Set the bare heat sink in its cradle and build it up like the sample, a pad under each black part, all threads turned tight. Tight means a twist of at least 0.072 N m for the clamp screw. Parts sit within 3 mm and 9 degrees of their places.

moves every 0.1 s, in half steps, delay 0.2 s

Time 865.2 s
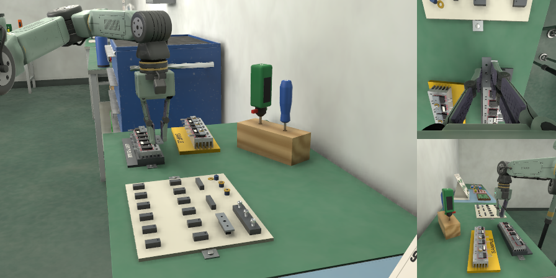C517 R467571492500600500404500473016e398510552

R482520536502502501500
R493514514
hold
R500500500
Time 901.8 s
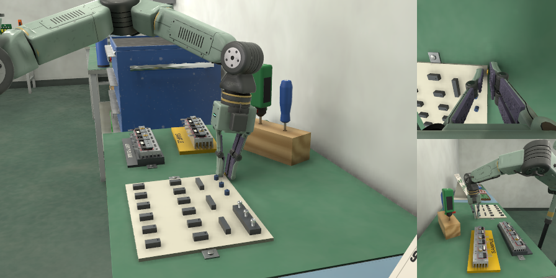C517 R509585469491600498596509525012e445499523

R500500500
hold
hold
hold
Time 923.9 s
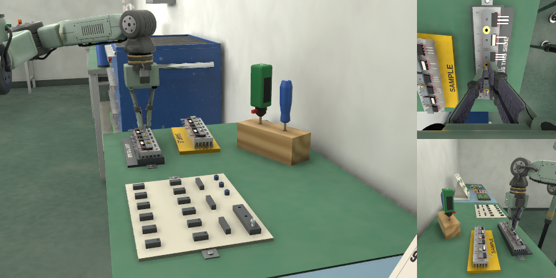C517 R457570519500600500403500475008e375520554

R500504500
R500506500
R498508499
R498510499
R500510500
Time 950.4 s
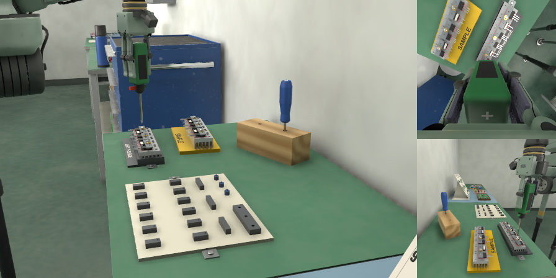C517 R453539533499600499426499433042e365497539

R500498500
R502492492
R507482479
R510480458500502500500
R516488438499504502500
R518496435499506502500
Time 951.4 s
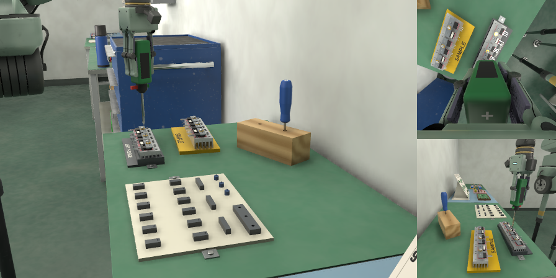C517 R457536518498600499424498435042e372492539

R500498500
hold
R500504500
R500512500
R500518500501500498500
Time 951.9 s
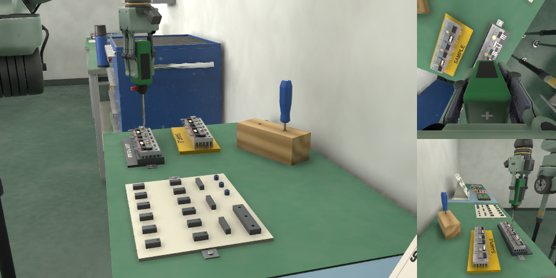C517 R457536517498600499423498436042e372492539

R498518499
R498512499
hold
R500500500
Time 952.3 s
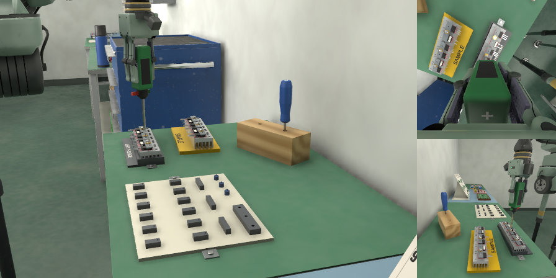C517 R457540517499600500423499436042e371494540

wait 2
R500500500
R500504500
R500508500
R499510502
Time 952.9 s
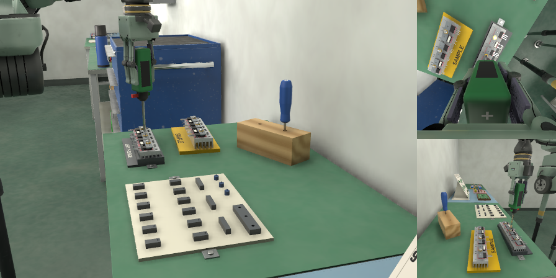C517 R457541517499600500423499436042e371494540

hold
hold
hold
hold
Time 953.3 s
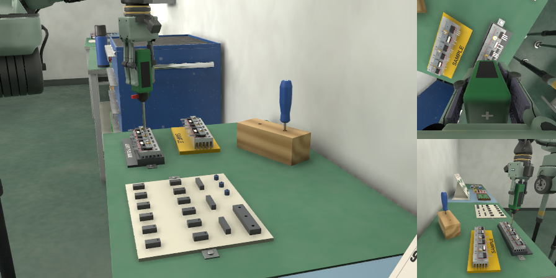C517 R457541517500600499423499436042e371494540

R500508500
hold
hold
hold
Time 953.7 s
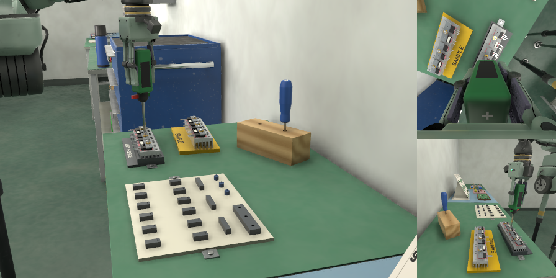C517 R457541517499600499423499436042e371494540

R499508502
hold
R500508500
R500508500
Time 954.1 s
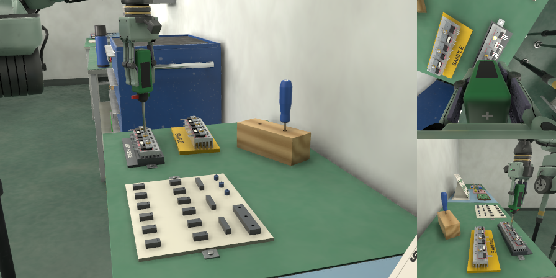C517 R457541517500600499423499436042e371495540

hold
hold
R499510502
hold
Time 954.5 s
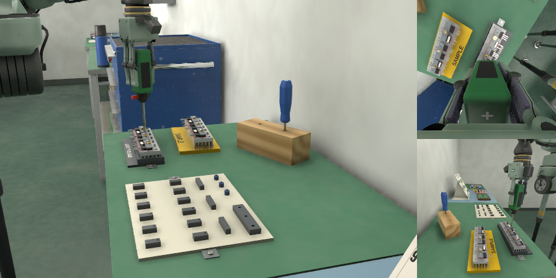C517 R457541517499600499423499436042e371494540

R500508500
hold
R500508500
hold
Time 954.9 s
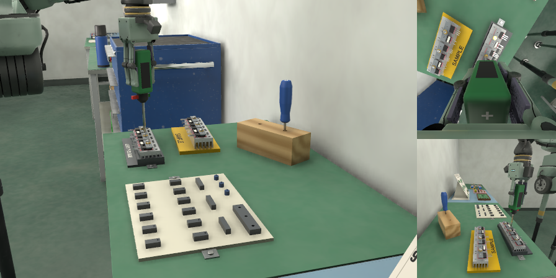C517 R457542517499600499423499436042e371494540

hold
hold
R500508500
hold
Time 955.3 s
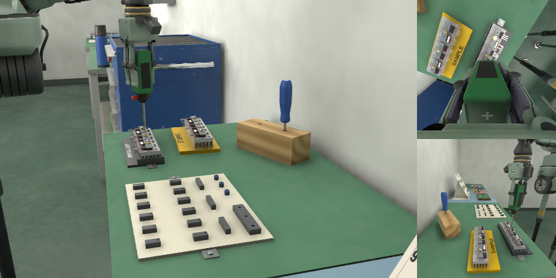C517 R457542517499600499423499436042e371495540

R500510500
hold
R499508502
hold
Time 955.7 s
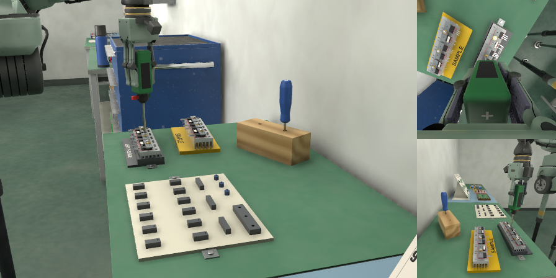C517 R457542517499600499423499436042e371495540

hold
R500508500
hold
R500508500
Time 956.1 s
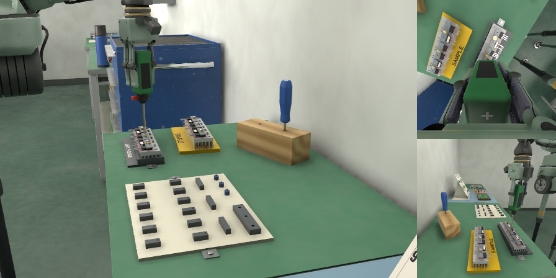C517 R457542517500600499423499436042e371495540

hold
hold
R500510500
hold
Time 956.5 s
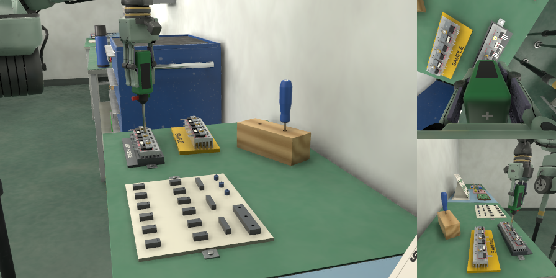C517 R457542517499600499423499436042e371495540

R500508500
hold
hold
R500508500500502500500
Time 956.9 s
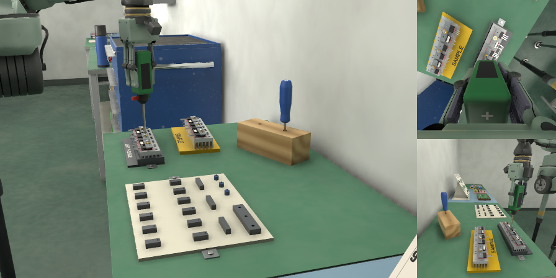C517 R457542517499600499424499435042e371495540

hold
hold
hold
hold
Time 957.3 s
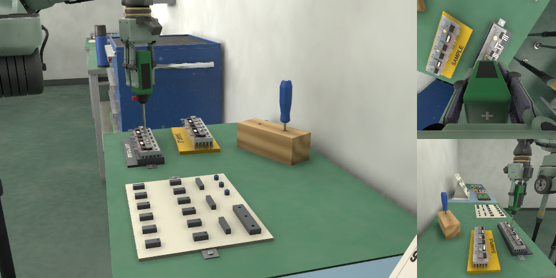C517 R457542517499600499425499434042e372494540

hold
hold
R500502500500504500500
R500498500500502500500
R498494499500500500500
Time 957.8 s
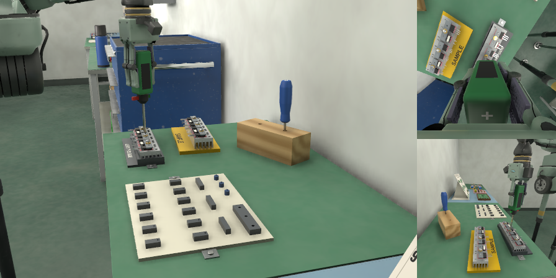C517 R457542517499600499424499435042e371495540

hold
R500492500500498500500
R500490500
R500484500
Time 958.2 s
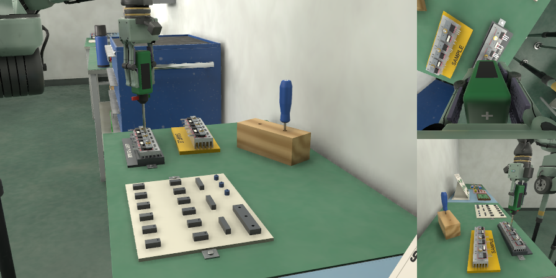C517 R457542517500600499425499434042e371495540

R500482500
hold
hold
R500498500
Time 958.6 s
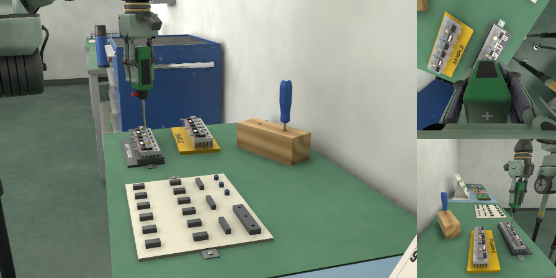C517 R457539517500600499425499434042e371493540

hold
R499496497
R503486486
R507476470
R514480447502502501500e541496512
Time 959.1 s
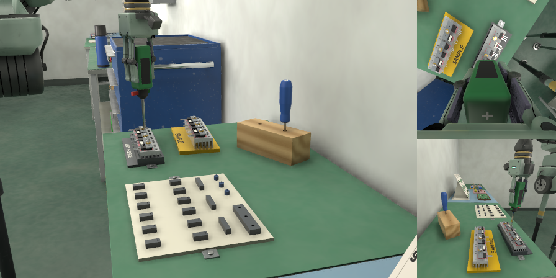C517 R457538516500600499425499434042e372493540

R517492432e554502517
R516500438500502500500
R511500456500502500500
R506498476
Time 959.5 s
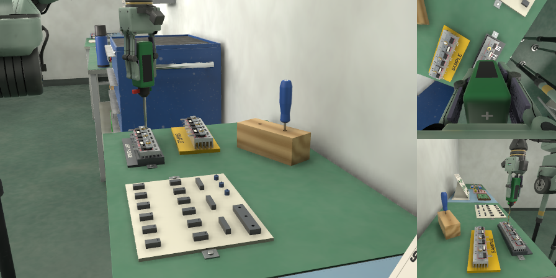C517 R461536504499600500424499435042e381491542

hold
hold
hold
hold
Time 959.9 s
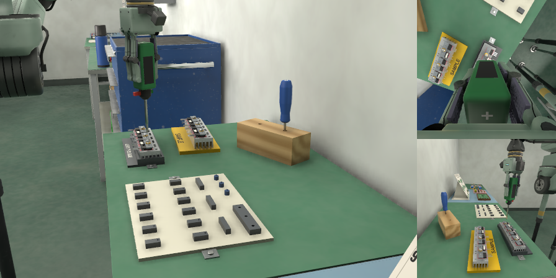C517 R462536501499600500424499435042e383490541

R500508500
R498516499
R498518499
R500516500
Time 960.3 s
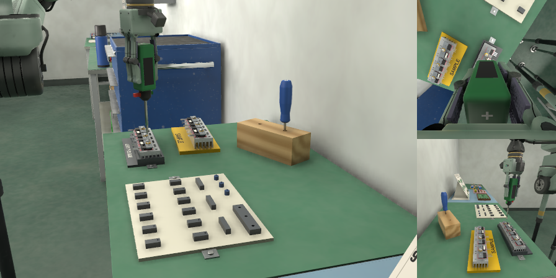C517 R461538501499600500424499435042e383490542

R499510502
hold
R500498500
hold
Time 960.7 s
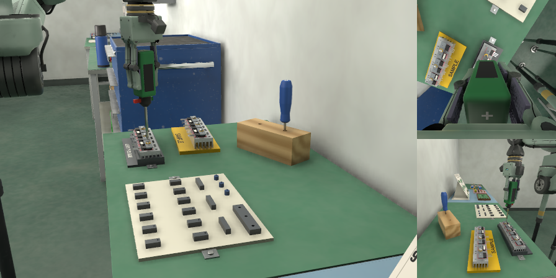C517 R461540501499600500424499435042e382492542

hold
R500502500
R498506499
R498510499
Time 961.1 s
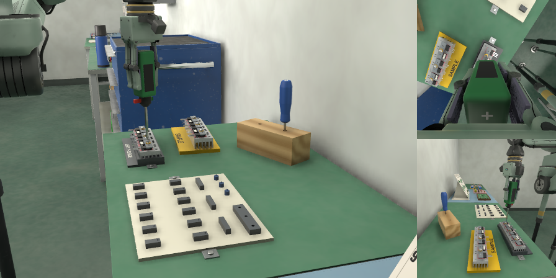C517 R462540501499600500424499435042e383491542

R499510502
hold
R499508502
hold
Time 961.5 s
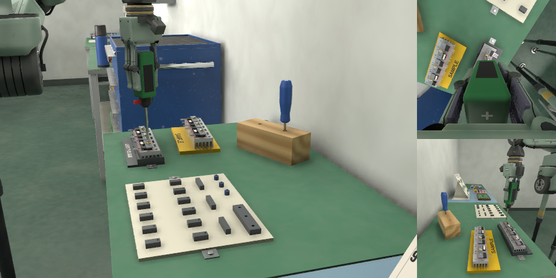C517 R461541501500600499424499435042e382492543

hold
hold
R500508500
hold
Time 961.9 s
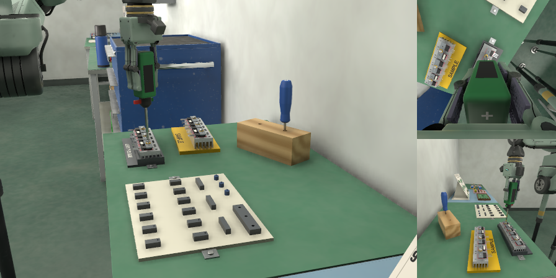C517 R461541501500600499424500435042e382492543

hold
hold
R499508502
hold
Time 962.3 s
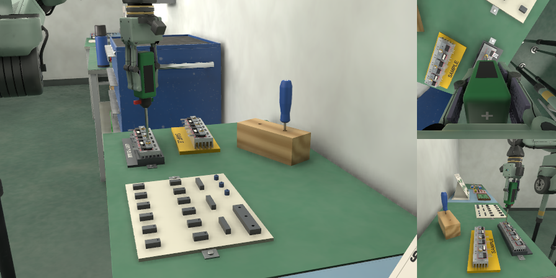C517 R461541500500600500424499435042e383492543

hold
hold
R498508499
hold
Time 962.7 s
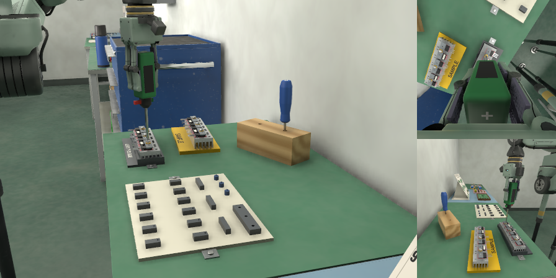C517 R461541501500600499424499435042e382492543

hold
R499508502
hold
hold
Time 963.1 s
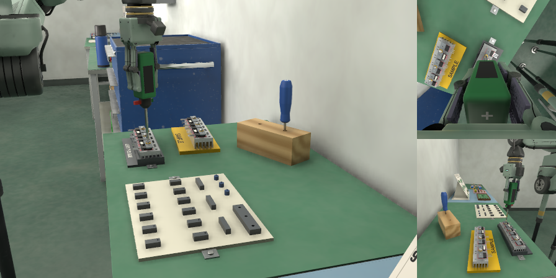C517 R461541500500600500424500435042e382492543

R500508500
hold
hold
R499508502
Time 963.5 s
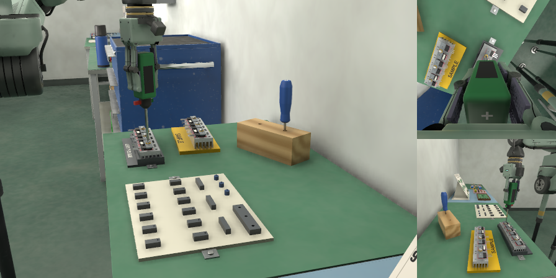C517 R461541500500600500424500435042e382492543

hold
hold
R500510500
hold
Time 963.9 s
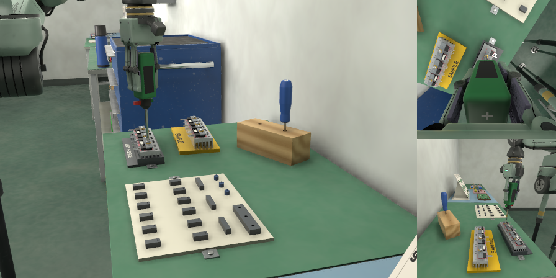C517 R461542501500600499424499435042e382492543

R500508500
hold
R499508502
hold
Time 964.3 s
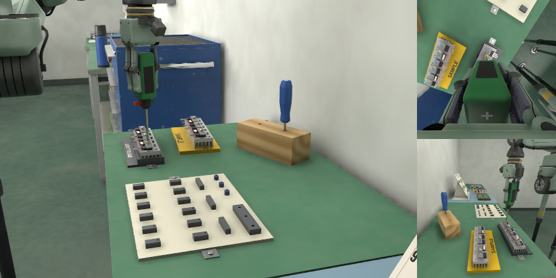C517 R462542500500600500424499435042e383492543

hold
hold
R500508500
hold
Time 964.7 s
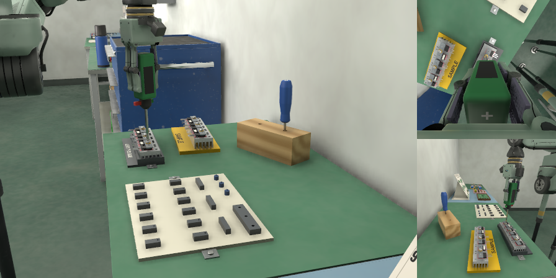C517 R461542501500600499424499435042e382492543

R500510500
hold
hold
hold
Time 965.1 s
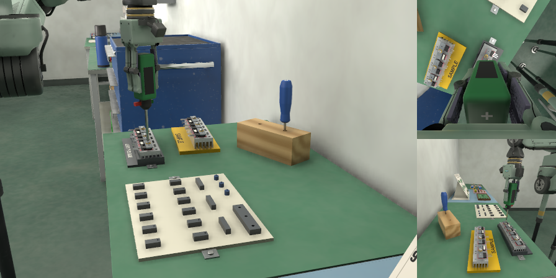C517 R462542500500600500424500435042e383492543

hold
hold
hold
R497508501
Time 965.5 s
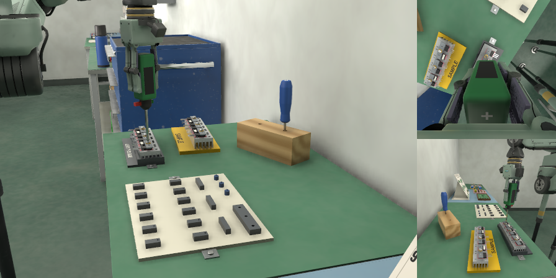C517 R462542500500600500424500435042e383492543

hold
hold
hold
hold
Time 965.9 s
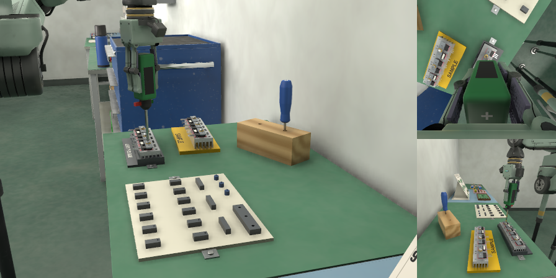C517 R461542501500600500426500433042e382492543

R500510500
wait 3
R498502499499502502500
R498494499499500502500
R498492499
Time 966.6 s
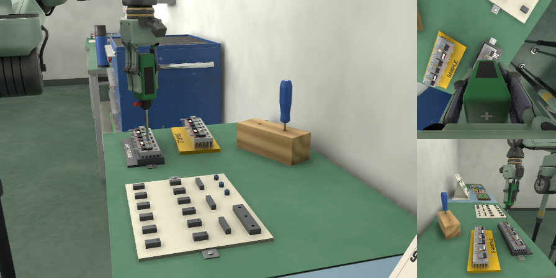C517 R461542501500600500425500434042e382492543

R498490499499498502500
R500490500
R500490500
R500488500500498500500
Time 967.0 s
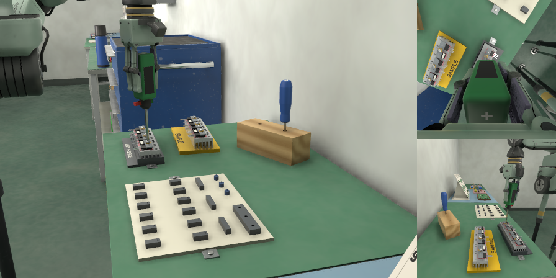C517 R461541501500600500426499433042e382492542

R500484500
R500486500
hold
hold
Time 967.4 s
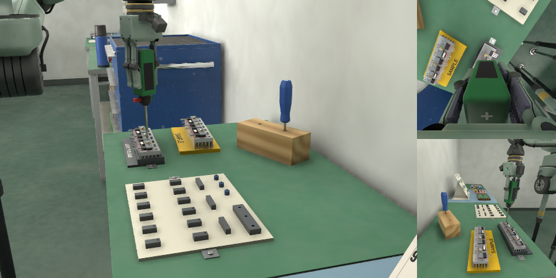C517 R461539501499600500427499432042e382491542

hold
R502478501
R508460502e520502506
R534456508e550508512
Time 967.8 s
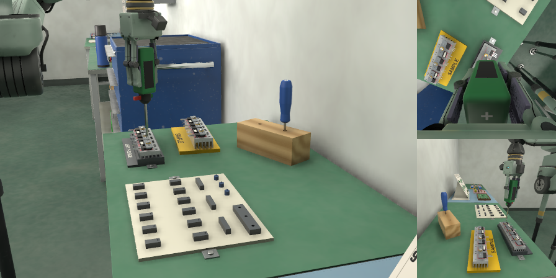C517 R462537501499600500427499432042e382490542

R564464515e571498510
R588478521502502501500e582484502
R597490521e582484497
R599496522501502498500e581490495
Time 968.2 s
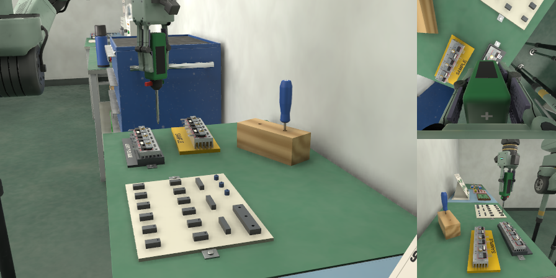C517 R473530504498600499426498433042e396490544

R603498524e581494492
R601498523501502498500
R601498523
R603496524502502496500
